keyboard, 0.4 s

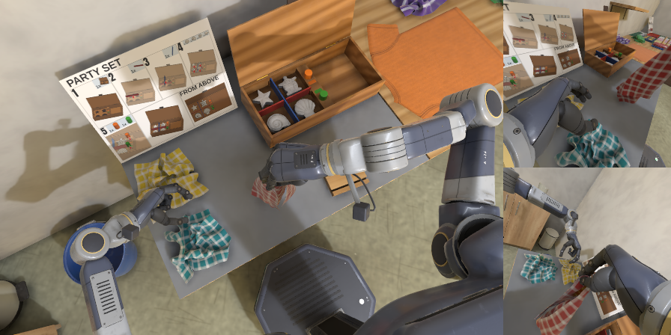R 32 643 182, -38 93 0, -93 -38 0, 0, tips 14 38 125, 24 48 125, 8 49 127, -10 43 56, -22 42 51. L -184 801 160, 71 70 -2, -3 0 -100, 45, tips 15 -17 124, 24 -77 126, 6 -77 125, -10 -40 66, -22 -39 60. Base. Camera 946, -1 95 32, 100 1 0

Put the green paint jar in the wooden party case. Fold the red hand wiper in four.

R> r4 w2
